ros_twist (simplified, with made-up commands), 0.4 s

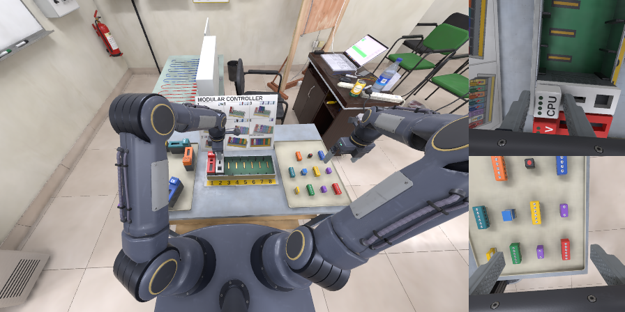R 400 -466 180, 0 0 -100, 0 -100 0, 110. L 512 52 100, 0 0 -100, -100 1 0, 42. Base. Head -2 54. Camera 46 -4 729, 58 -2 -81, -4 -100 0

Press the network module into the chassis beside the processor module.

right_twist: {linear: {x: 0.000, y: 0.000, z: 0.000}, angular: {x: 0.00, y: 0.00, z: 0.00}}
right_gripper: {position: 0.110}
left_twist: {linear: {x: -0.017, y: 0.046, z: 0.106}, angular: {x: 0.00, y: 0.00, z: 0.00}}
left_gripper: {position: 0.042}
cmd_vel: {linear: {x: 0.000, y: 0.000}, angular: {z: 0.000}}
head: {pan: 0.00, tilt: 0.00}
